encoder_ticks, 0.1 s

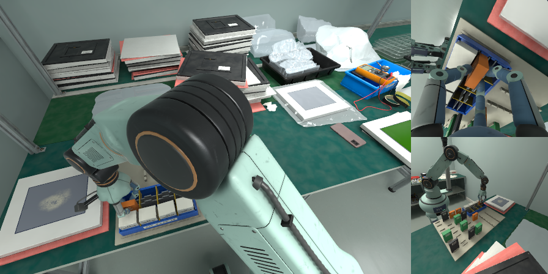R joints -45 33 91 -6 52 47, 345 376 838, -8 -2 -100, 100 2 -8, 25, tips 0 -24 146, 14 11 145, -15 11 145. Torso joints 191. Base. Camera 52 189 1437, 63 -17 -75, -26 -96 0
1541,2428,3089,1976,2638,2588,25,0,-24,146,14,11,145,-15,11,145,191,0,0,2048

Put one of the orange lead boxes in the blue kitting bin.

1540,2428,3090,1974,2636,2590,55,0,-38,146,29,17,146,-29,18,146,191,0,0,2048
